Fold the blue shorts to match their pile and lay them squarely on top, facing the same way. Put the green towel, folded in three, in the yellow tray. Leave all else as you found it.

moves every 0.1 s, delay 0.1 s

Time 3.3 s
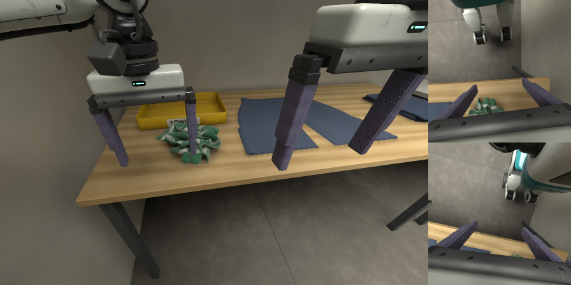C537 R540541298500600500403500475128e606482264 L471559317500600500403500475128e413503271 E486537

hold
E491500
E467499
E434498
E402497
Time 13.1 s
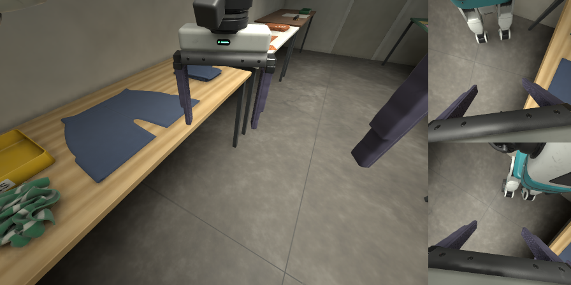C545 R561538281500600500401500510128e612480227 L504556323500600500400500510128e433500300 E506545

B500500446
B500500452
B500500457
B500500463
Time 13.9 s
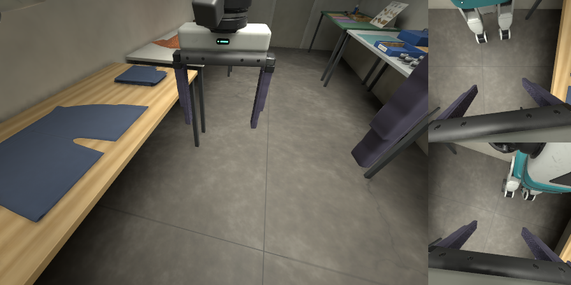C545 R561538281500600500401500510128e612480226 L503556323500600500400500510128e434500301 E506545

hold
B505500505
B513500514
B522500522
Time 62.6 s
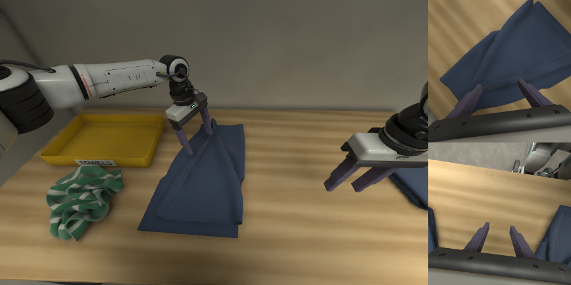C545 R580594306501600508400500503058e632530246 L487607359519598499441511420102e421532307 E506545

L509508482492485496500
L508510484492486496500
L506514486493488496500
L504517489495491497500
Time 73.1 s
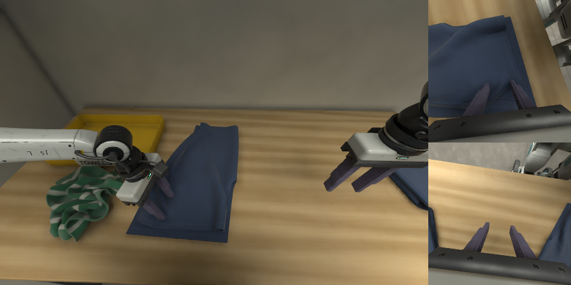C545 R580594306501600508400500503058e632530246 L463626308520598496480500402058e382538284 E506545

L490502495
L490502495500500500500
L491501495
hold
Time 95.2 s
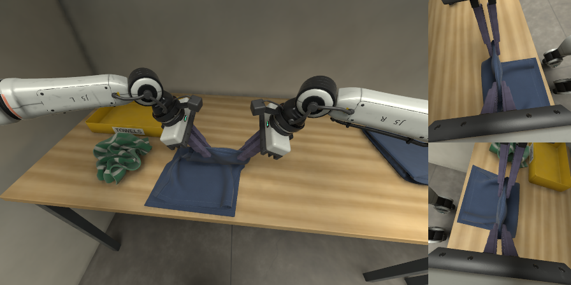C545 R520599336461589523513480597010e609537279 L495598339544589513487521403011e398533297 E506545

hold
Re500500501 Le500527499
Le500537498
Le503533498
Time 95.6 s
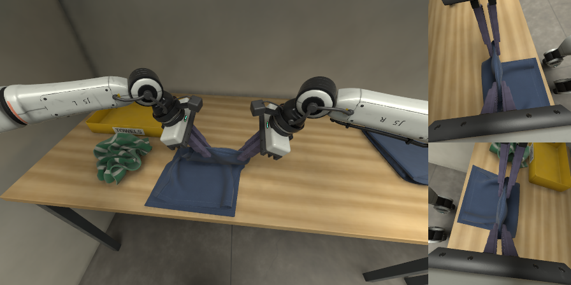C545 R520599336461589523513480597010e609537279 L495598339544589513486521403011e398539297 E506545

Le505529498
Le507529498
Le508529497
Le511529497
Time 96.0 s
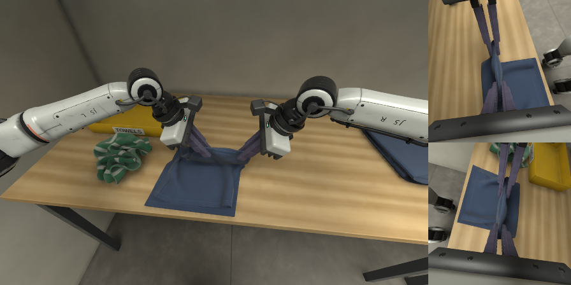C545 R520599336461589523513480597010e609537279 L495598339544589513487520403011e400553296 E506545

Le512529496
Le515529496
Le517528495
Le519528495
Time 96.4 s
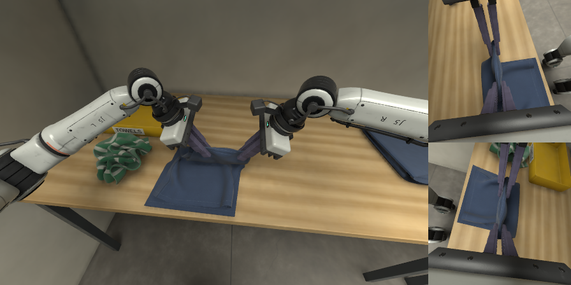C545 R520599336461589523513480597010e609537279 L495598339545589512487520403011e405566295 E506545

R500501498502500500500 L500501498502500500500e513522494
R499503495504500499500 L499503495504500500500
R498505491506500499500 L498505491506500500500
R498508487509501499500 L497508488508500499500
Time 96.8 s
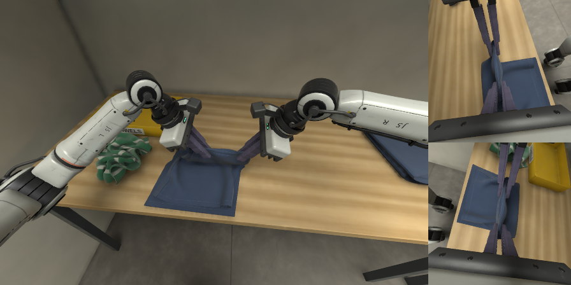C545 R520599335461588526512477597010e610537278 L495599338545588515487523404011e410575292 E506545

R497510485510501499500 L497510487510500498500
R497510485510500499500 L497510486510501498500
R497510486511500498500 L497510487510501499500
R498511487511500498500 L497511487510500499500
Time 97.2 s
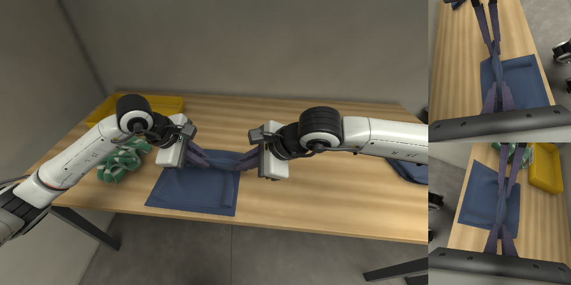C545 R519602330463585537513465593010e613539275 L494602334546585526487535407011e402580284 E506545

R498511488510500499500 L497511487510500498500
R497511488509500499500 L498511488509500498500
R497512488509500499500 L498512488508500499500
R498512488509500498500 L497512488508500499500
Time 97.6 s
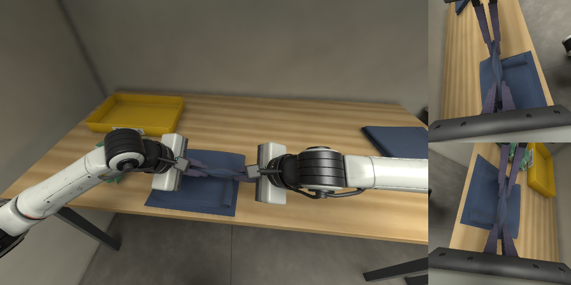C545 R518608324465578551512449585010e615545273 L493608327549578540488551415011e395584274 E506545

R498512488509501499500 L497512488509500499500
R497513488508500499500 L497514488508500499500
R495510490507499499500e497532490 L498513490507500499500
R497507494504500499500e499548478 L499510492506500499500
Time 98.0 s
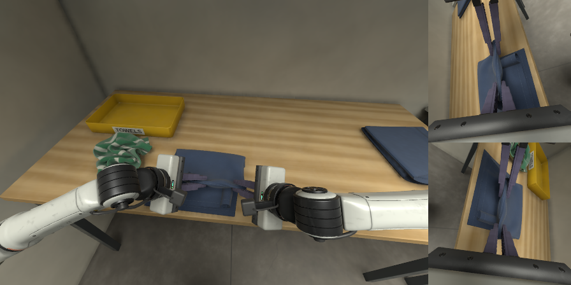C545 R517613318466571561511438578010e614554272 L491614322550571549489562422011e390586264 E506545

R502504498e500538478 L499508493505500499500
Re501515489 L499507495504500499500
R500500501501500500500 L499504497
R500500501
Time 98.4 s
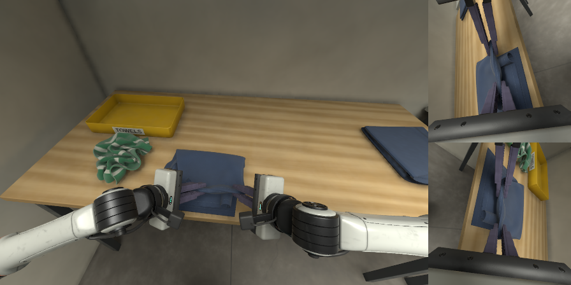C545 R516616317467570564511436576010e614568265 L491617319551566555490568427011e387588257 E506545

L500500500
hold
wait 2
R500500500500500500510 L500500500501500500510
R500499501500500500505 L500499501501500500505
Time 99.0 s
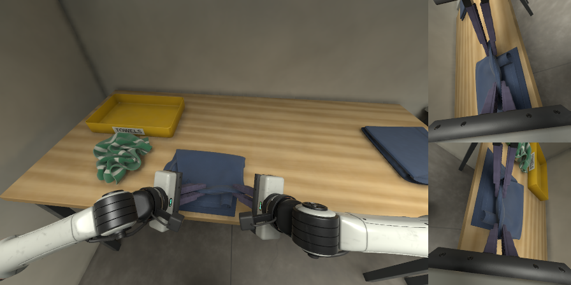C545 R516616317467569564511435576010e614568264 L491618319551566555490568427011e387588257 E506545

R500499502500500500520 L500498502500500500520
R500499502 L500497502
R500498502500500500526 L500497502500500500535
R500498502 L501497502
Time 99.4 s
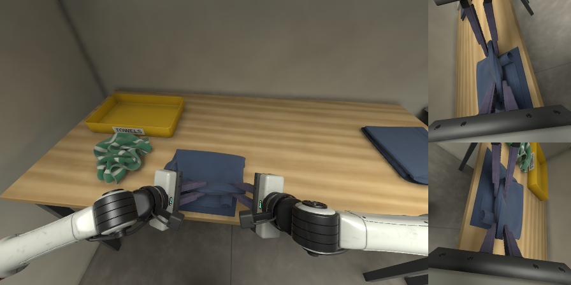C545 R516615318467569564511436576020e614568265 L491617320551566555490568428021e387588257 E506545

R500499502 L501497503
hold
hold
hold
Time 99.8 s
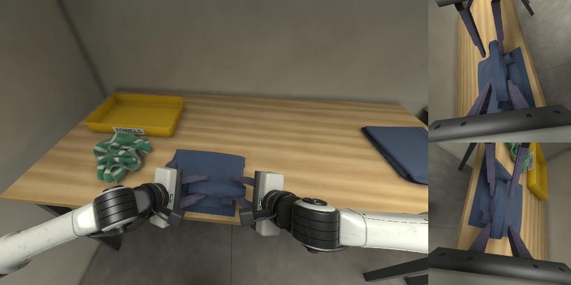C545 R517615319467569564511435576046e614568265 L491616320551566555490568428046e388588258 E506545

hold
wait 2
R500501499498500500500 L499501500497500501500
R500501499495500501500 L499501499494500501500
R500502498492500501500 L500501498491500501500
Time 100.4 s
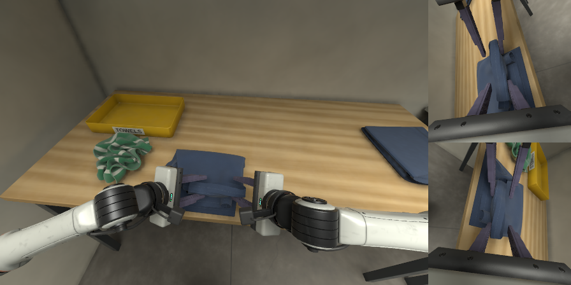C545 R516615318466571562511437577046e614567265 L491616321550568553489566426046e388588259 E506545

R500503496490500501500 L500502497489500502500
R499503495490500502500 L499503496488500502500
R499503494489500502500 L499503495487500502500
R500503494489500502500 L500502494487500502500
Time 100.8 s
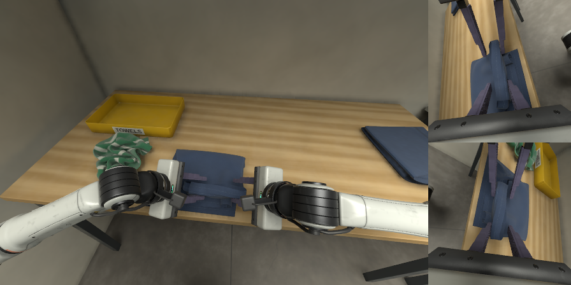C545 R516616316465578551512450586046e614565267 L491617319548577541488552416046e390586265 E506545

R499503493489500502500 L500502494488500502500
R499504491491500501500 L499503493489500502500
R499504490492500501500 L499503492491500501500
R498505487493500501500 L498503488493500501500
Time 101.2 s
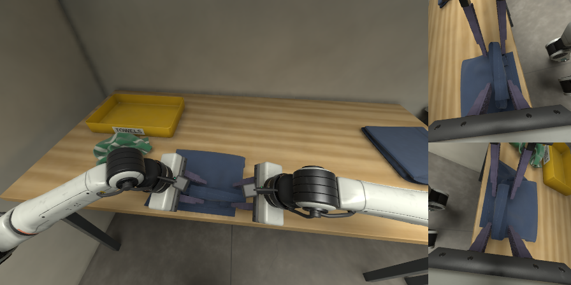C545 R516618313463584539513463592046e614562268 L491618316546585527487536408046e393585270 E506545

R498504485494500501500 L497504484494500501500
R498504483494500501500 L497504483494501501500
R498503483494500500500 L498504482493501501500
R498502484494500500500 L498502483494500501500
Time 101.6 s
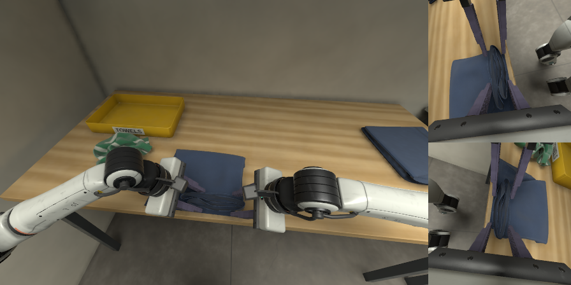C545 R515620306461587531514473595046e614563268 L489620309545587518486527405046e393585270 E506545

R498501484495500501500 L498501484496500501500
R498500485496500501500e502497500 L498501485496500501500
R498500485496500500500 L499500485496500501500
R499500489497500500500 L499500489497500500500
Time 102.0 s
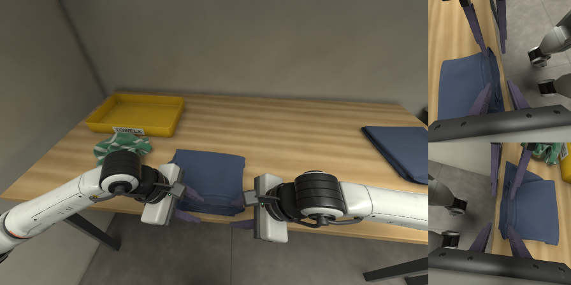C545 R514620300461588525514479597046e614563268 L489620303544589513486521403046e392585270 E506545

R499501491 L499500492498500500500
R500500495499500500500 L500500495
hold
R500500501
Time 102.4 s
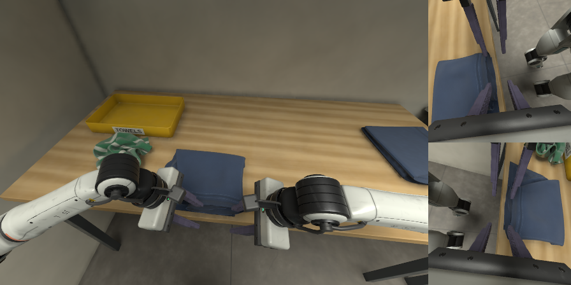C545 R514620296461589522514482597046e614563267 L488620299544589510486518403046e392585269 E506545

hold
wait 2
L500500501
hold
L500499501
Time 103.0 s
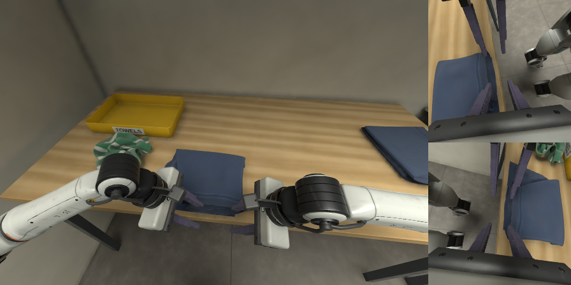C545 R514620296461589522514482597046e614562268 L488620299544589510486518403046e392585269 E506545

hold
L500500500
hold
R499500495499499501500 L500500495499500500500
R498499488498499501500 L498499488497500500500
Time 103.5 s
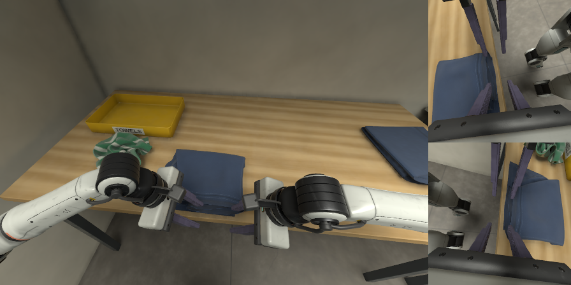C545 R514620296461589522514482597046e614562268 L488620299544589510486518403046e392585269 E506545

R499495486497500500500 L496496486496500500500
R500489490496500500500 L494490491497500500500
R502482497496500501503 L492482497497500501503e498494505
R504475502497500501500 L489474503496500501500e499491509
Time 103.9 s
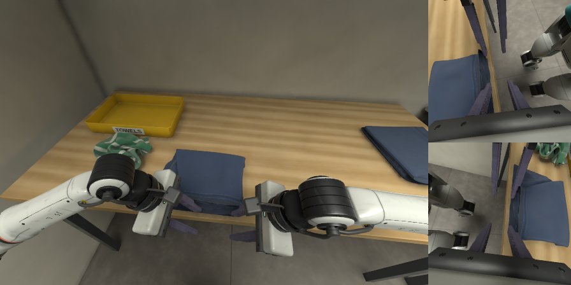C545 R513617291460590518514487598046e615562268 L487618295544590506486514402046e391584268 E506545

R505473504497500500505 L488472506496500500505
R506476505497500498500 L487475508497500500500
R508481508497500495500 L489479510498500499503
R511484511497500493500 L491482513498500498500
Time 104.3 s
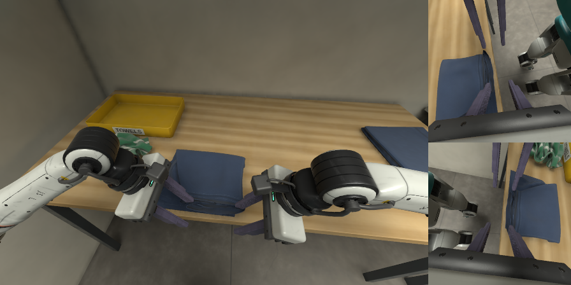C545 R516607293460591514514491599051e616555269 L482607297543590502486509401051e389579272 E506545

R514485515497501492505 L492484516497500498500
R516486518497501492500 L492485520497500497500
R519488522497500492500 L493487524498501497505
R521490525497500491500 L494489527499500498500
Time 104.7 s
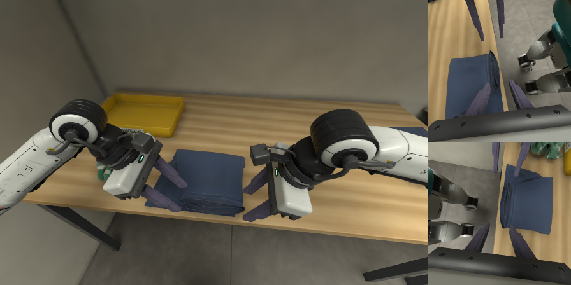C545 R520601298469595510514494599056e613549274 L478600303546589499486506401054e388575274 E506545

R519492523497501492504 L496491525499500498500
R515495519498501494500 L497494520499500498500
R510497513499500496500 L498497513499500499500
hold
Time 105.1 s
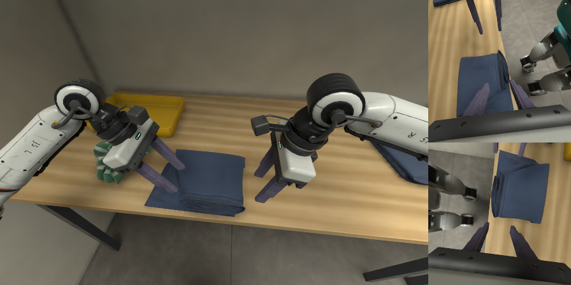C545 R530596309481598506514497599060e611545277 L476595314550587496486503401059e390573278 E506545

L499501501
hold
L500500500
B505500500
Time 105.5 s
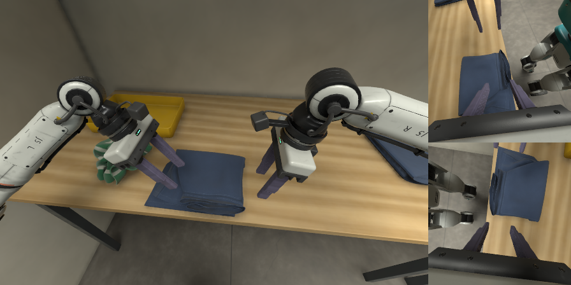C545 R531596310483598505514497599060e610544278 L475595316550587495486503401059e390573279 E506545

B516500500
B527500500
B529500500
B520500500
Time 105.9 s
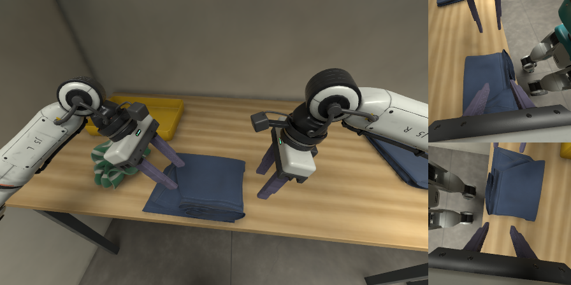C545 R531596310483598506514497599060e610544278 L475595316550587496486503401059e390573279 E506545

hold
hold
hold
hold
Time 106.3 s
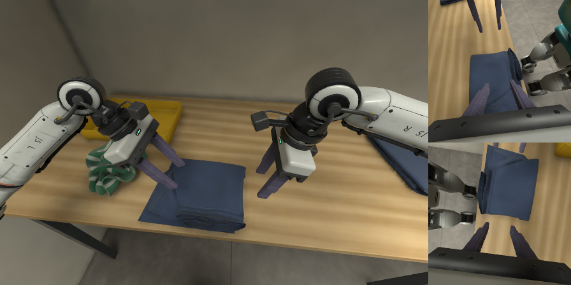C545 R531596310483598505514497599060e610544277 L475595316550587495486503401059e390573278 E506545

hold
hold
R498501500501497499500 L500501502
R496503501501492498504 L500503505499500500503
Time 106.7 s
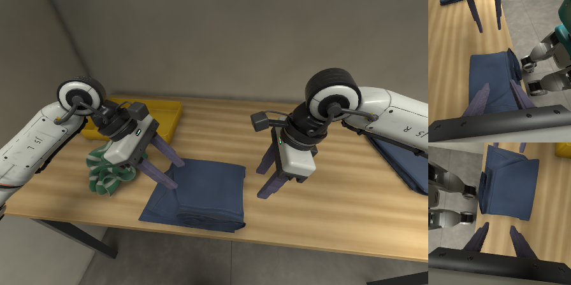C545 R531596310483598505514497599060e610544278 L475595316550587495486503401059e390573279 E506545

R494505501502488497500 L499505509499500499500
R492506501503485496506 L499507511499500499500
R491506500503484495500 L499507511499500499500
R491506501503484495508 L499507511
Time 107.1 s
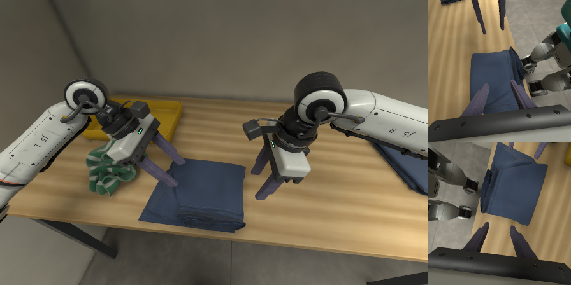C545 R528598310486599506497494600062e607544280 L475597319551586494486502401062e391574279 E506545

R491506501503484496500 L499507511499500499500
R491505501503484496500 L499506512499500499503
R491506502503483496500 L500506512
R491506502503483496505 L500507511499500500500
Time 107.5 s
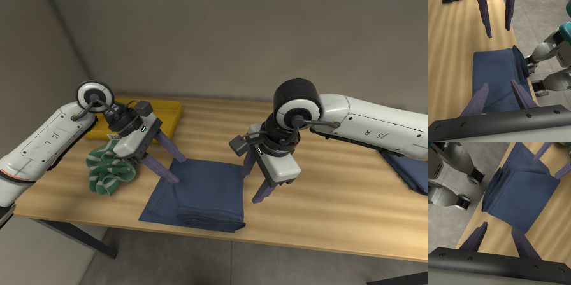C545 R524601311492599507472491595070e601544284 L475600324552585492485500401065e393574280 E506545

R492506501502484496500 L499507511499500499500
R492506501503484495503 L499507511499500499500
R491506501503484495500 L499507511499500499500
R491506501503484496500 L499506512499500499503
